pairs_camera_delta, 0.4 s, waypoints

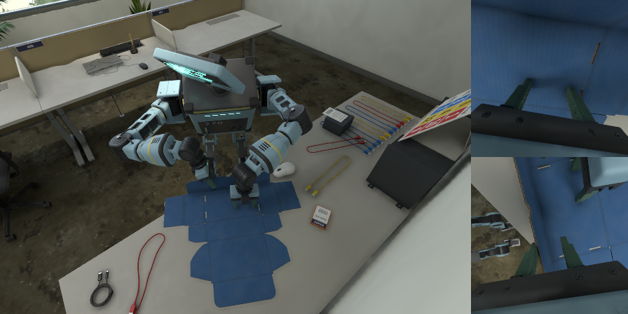R -97 106 1030, 36 65 67, 11 68 -72, 41. L 39 206 1018, 4 68 74, 100 -7 1, 64. Base. Camera 912, -4 -67 -74

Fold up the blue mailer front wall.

R: position x=+6 y=+52 z=-22 rotation rx=+4.8 ry=+0.4 rz=-0.9 grip=-1 | L: position x=+1 y=+3 z=+6 rotation rx=+0.6 ry=+0.2 rz=+0.2 grip=+1 | base forward=+0 left=+0 turn_left=+0.0
